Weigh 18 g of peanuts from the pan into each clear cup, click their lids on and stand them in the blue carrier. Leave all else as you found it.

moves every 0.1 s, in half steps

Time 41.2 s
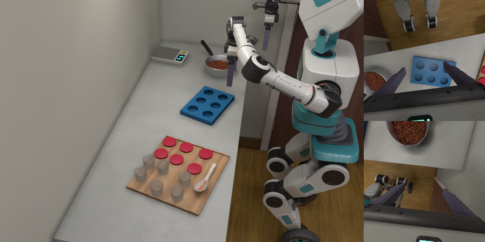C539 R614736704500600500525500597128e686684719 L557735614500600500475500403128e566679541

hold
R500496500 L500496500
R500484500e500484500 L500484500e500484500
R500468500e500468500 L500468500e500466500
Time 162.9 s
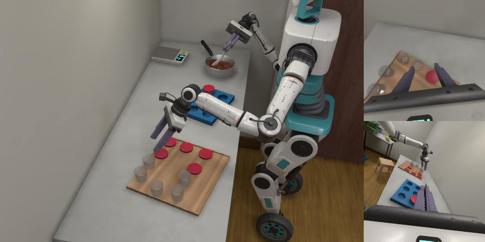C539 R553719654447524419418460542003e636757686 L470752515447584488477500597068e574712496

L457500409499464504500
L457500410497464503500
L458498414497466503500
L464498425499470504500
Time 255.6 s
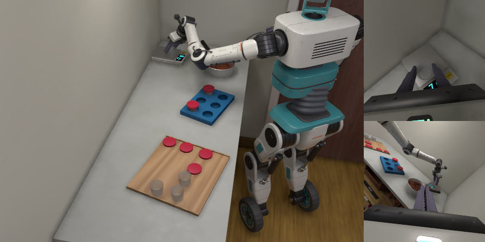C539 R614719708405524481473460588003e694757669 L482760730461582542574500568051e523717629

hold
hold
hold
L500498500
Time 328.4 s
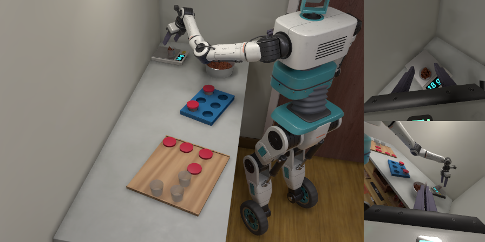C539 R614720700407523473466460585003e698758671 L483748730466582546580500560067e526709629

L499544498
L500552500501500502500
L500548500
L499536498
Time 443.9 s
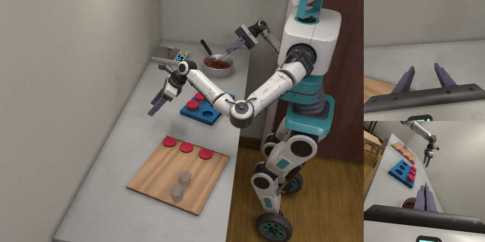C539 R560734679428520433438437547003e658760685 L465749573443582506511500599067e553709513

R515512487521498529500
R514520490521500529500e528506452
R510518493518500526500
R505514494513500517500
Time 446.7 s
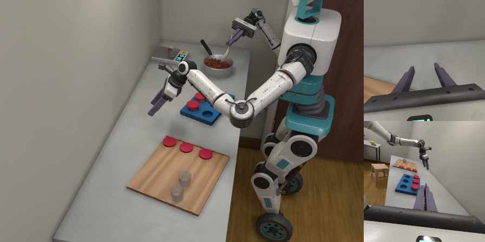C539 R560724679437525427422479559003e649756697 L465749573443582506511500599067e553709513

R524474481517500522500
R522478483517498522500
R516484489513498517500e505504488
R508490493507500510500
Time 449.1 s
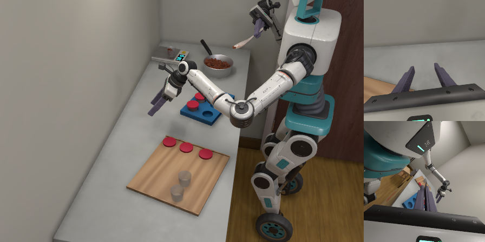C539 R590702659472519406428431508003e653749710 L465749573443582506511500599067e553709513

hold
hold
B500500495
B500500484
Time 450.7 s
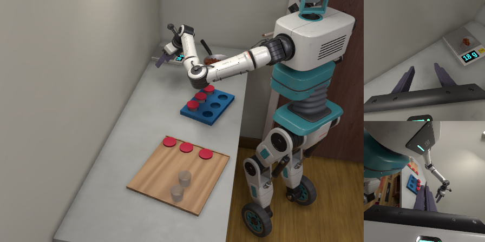C539 R626703681425519437444431546003e705749691 L475749677455582536563500578067e517709577

L499500498 B500500458
B500500469
R498500499 L499500498 B500500482
L499500496
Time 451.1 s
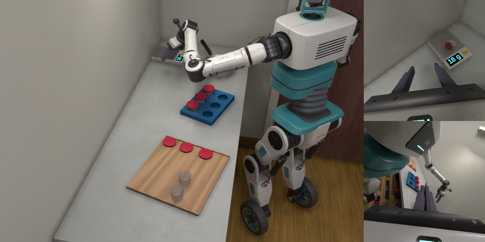C539 R632703683420519443448431550003e713750685 L481749690458582539569500573067e514709590

hold
hold
hold
L501498510
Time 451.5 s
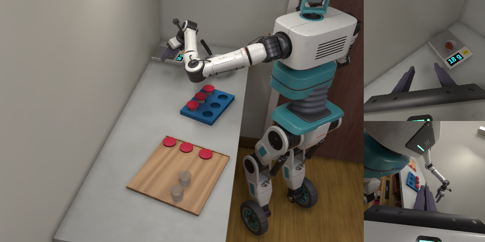C539 R632703682420519443447431550003e713749685 L481749689458582540569500573067e514709589

L500498523500502500500
L502498543500506500500
L503494562500508500500
L507492579500510500500
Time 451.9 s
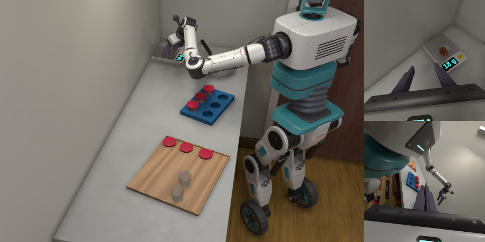C539 R632703682420519443447431550003e713749685 L481748700460582541572500569067e515710598

L505492590500512500500
L505492594500512500500
L506492592500510500500
L505492582501510502500
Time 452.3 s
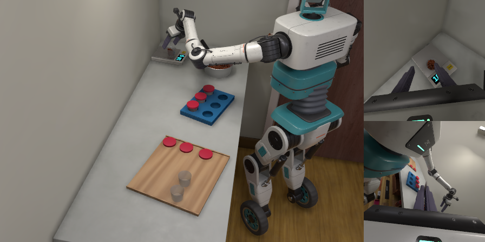C539 R632703682420519443447431550003e713749685 L482747718464582544577500564067e520709617

L504492570501510502500
L502494549
L502496529502502499500
L501498512502502501500
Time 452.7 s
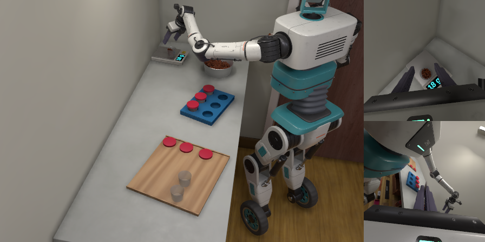C539 R632703682420519443447431550003e713749685 L483745730466582546580500560067e524706628

hold
L500500500500500500500
hold
hold
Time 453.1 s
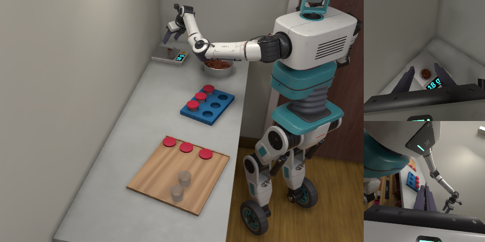C539 R632703682420519443447431550003e713749685 L483745730466582546580500560067e524706628

L500508500
L500518500
L500534500
L500546500
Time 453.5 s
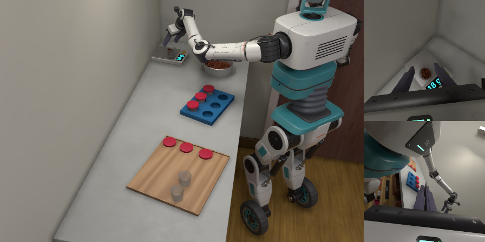C539 R632703682420519443447431550003e713749685 L483751730466582546580500560067e524707628

L500550500
L499548498
L499536498
L500522500
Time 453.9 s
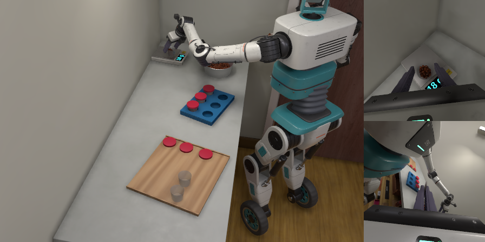C539 R632703682420519443447431550003e713749685 L483760730466582546580500560067e526711627

L500510500
hold
hold
L498498501500500500482
hold
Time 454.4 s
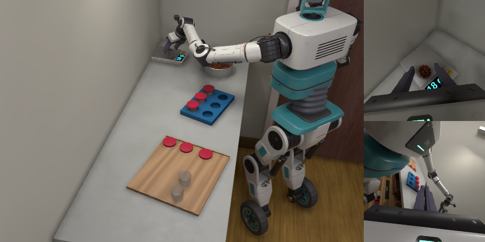C539 R632703682420519443447431550003e713749685 L483761730466582546580500560067e526712627

hold
hold
hold
hold
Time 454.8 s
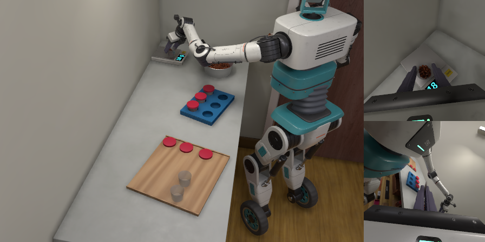C539 R632703682420519443447431550003e713749685 L483761730466582546580500560050e526712627

hold
hold
L502488499
L504474499
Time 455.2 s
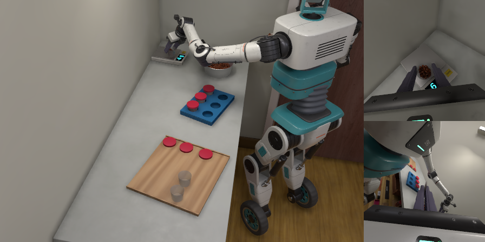C539 R632703682420519443447431550003e713749685 L483760730466582546580500560050e526711627

L513456496
L527450492500504500500
L549460488500506500500
L562478484500506500500
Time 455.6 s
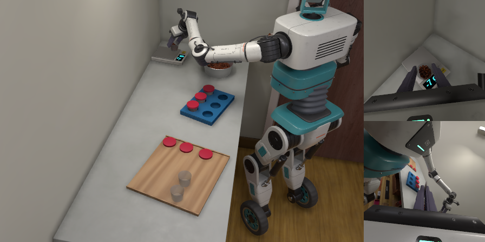C539 R632703682420519443447431550003e713749685 L487751729466582547581500558050e523710624

L554494486
L535500490500502500500
L517502495499502498500
hold
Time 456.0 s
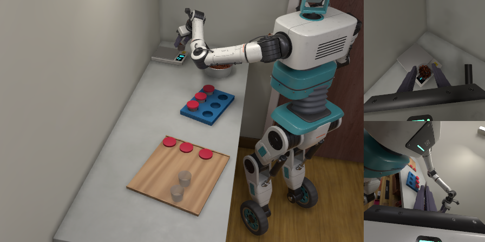C539 R632703682420519443447431550003e713750685 L498749726468582548583500556050e522711621

hold
hold
B500500505
B500500514
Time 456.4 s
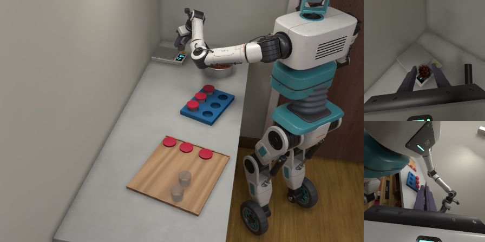C539 R632703682420519443447431550003e713749685 L498749726468582548583500556050e522711620

B500500525
L498500499 B500500535
B500500544
R498500499 B500500552
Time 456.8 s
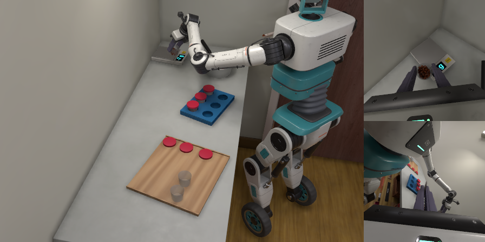C539 R624703681427519434442431544003e705749692 L486749710463582544577500564050e522711608

L499500498 B500500559
B500500565
L499500498 B500500570
B500500575
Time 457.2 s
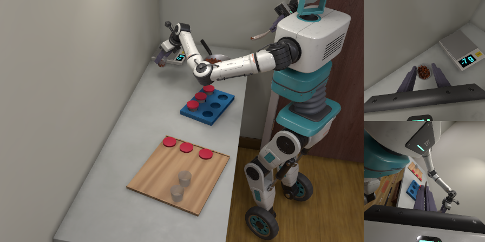C539 R610703675441519421435431532003e687750702 L469749676455582536562500578050e524711583

B500500578
L499500498 B500500579
B500500578
B500500577
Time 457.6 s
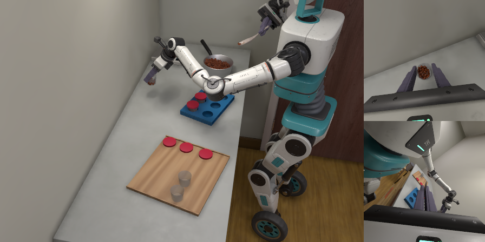C539 R597703665459519411430431517003e663749709 L459749637449582526545500589050e534711554

B500500575
B500500571
B500500565
L501500502 B500500559
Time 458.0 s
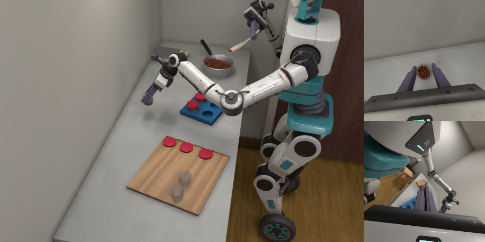C539 R584703651483519403427431499003e641749710 L457749589444582513521499598050e548711531

B500500552
B500500544
L501500502 B500500535
R501500502 B500500525
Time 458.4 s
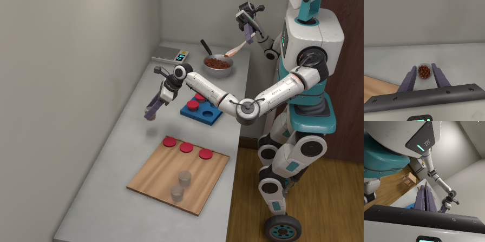C539 R579703642496519402428431489003e627750708 L462749564443582505507499600050e560711518

L499500502498500501500 B500500515
R501500502 L499498504
L499498502
hold
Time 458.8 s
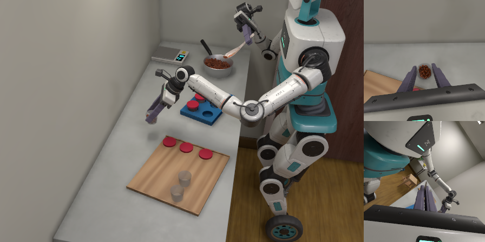C539 R578703641499519402429431487003e625750708 L463749559443582503505500600050e562711516

hold
L502500499
L511502503500504500500
L526506505500510500500
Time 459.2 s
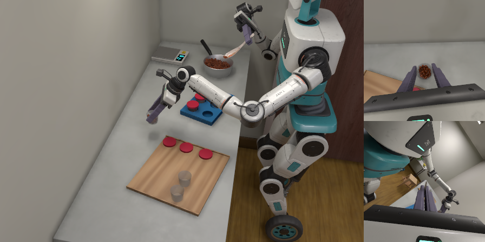C539 R578703641499519402429431488003e625750708 L465750560443582504507500600050e563711516

L550508506500518500500
L570514511500524500500
L585516513500530500500
L596518516499534498500
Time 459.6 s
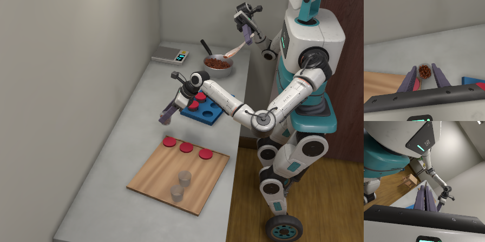C539 R578703641499519402429431487003e625750708 L481752562444582515526501597050e571714505

L600520515501534498500
L600522515501534498500
L594524514501534498500
L581532514499530498500
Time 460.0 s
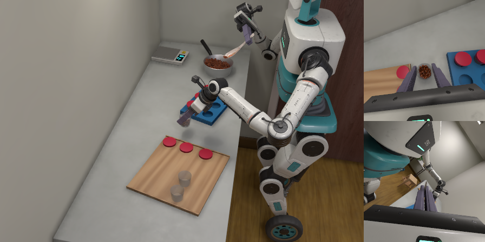C539 R578703641499519402429431487003e625750708 L502757565450582528549500587050e584713492

L550544508500518500500
L520552503
L502544499501502498500
L500530500
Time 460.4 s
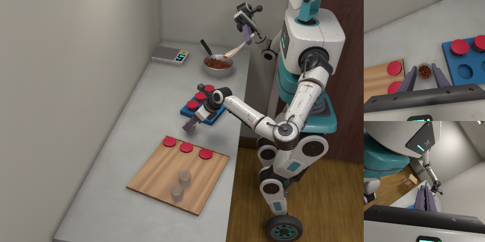C539 R578703641499519402429431488003e625750708 L506767566452582531554500584050e589715489

L500514500
L500504500
hold
hold
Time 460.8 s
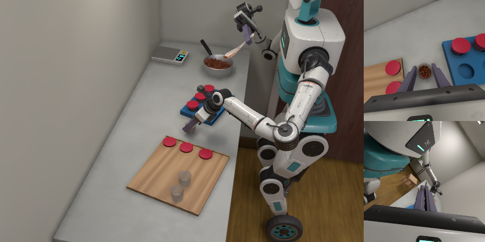C539 R578703641499519402429431487003e625749708 L506768566452582531554500584050e589715490

L500500500500500500517
hold
hold
hold
